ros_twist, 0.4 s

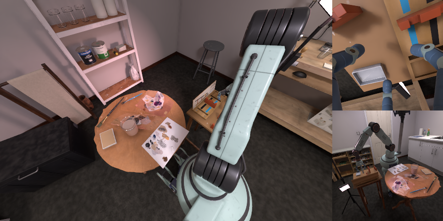R 83 -487 67, -1 3 -100, 61 -79 -3, 81, tips 0 -49 147, 42 24 147, -42 24 147. Base. Head -45 55. Camera 31 159 665, 40 -40 -82, -71 -71 0

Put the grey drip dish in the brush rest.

twist: {linear: {x: -0.155, y: -0.073, z: -0.001}, angular: {x: -0.03, y: -0.02, z: 1.28}}
gripper: {position: 0.082}
thumb: {thumb_x: 0.000, thumb_y: 0.000, thumb_z: 0.000}
index: {index_x: 0.000, index_y: 0.000, index_z: 0.000}
middle: {middle_x: 0.000, middle_y: 0.000, middle_z: 0.000}
cmd_vel: {linear: {x: 0.000, y: 0.000}, angular: {z: 0.000}}
head: {pan: 0.00, tilt: 0.00}
